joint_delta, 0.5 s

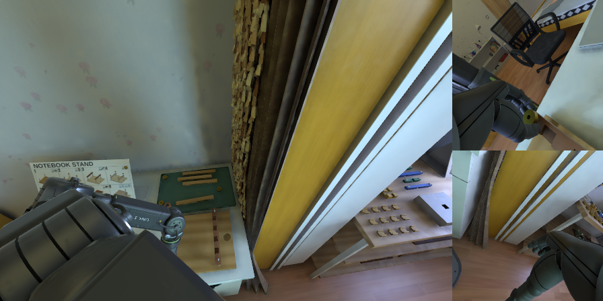R joints -24 38 -34 86 -10 -17 43, 222 -260 734, -9 -3 -100, 95 29 -10, 81, tips 13 -10 103, 18 89 104, 3 90 105, -11 90 102, -24 88 86. L joints -5 64 -53 103 -108 71 46, 131 321 839, 0 0 -100, 95 31 0, 20, tips 12 -22 105, 20 -53 105, 5 -56 105, -8 -36 47, -18 -36 43. Torso joints 922. Base. Head 35 45. Camera 117 47 1596, 58 41 -70, 58 -81 0

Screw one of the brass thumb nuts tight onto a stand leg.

L292578628473865131643513t501506500i500491500m500494500r500502507l501502504 B500500500 E499500
